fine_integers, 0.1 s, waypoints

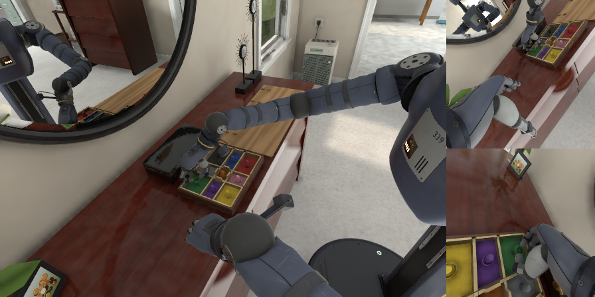R 695 -71 825, 1 0 -100, 85 53 1, 9, tips 18 29 107, 18 62 108, 6 45 65, -10 42 58, -21 41 52. L 539 226 951, 0 0 -100, -77 64 0, 96, tips 15 12 123, 21 -106 124, 4 -106 125, -13 -107 122, -28 -104 102. Base. Camera 443 475 1461, 19 -73 -65, -98 -18 -9
69486,-7098,82480,15224,27444,98,907,1754,2938,10721,1786,6239,10826,609,4451,6498,-1021,4175,5769,-2139,4072,5230,53894,22559,95110,-13329,28419,30,9600,1505,1199,12309,2111,-10566,12424,396,-10619,12530,-1255,-10690,12154,-2815,-10437,10222,0,0,0

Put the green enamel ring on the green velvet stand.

69489,-7110,80967,15127,27494,118,0,1734,3253,10560,1879,5714,10592,609,4349,6633,-1040,4195,5754,-2096,4064,5246,53901,22503,95139,-13329,28419,30,9600,1503,1197,12309,2112,-10565,12424,396,-10618,12530,-1257,-10691,12154,-2817,-10436,10223,-4,-25,-4
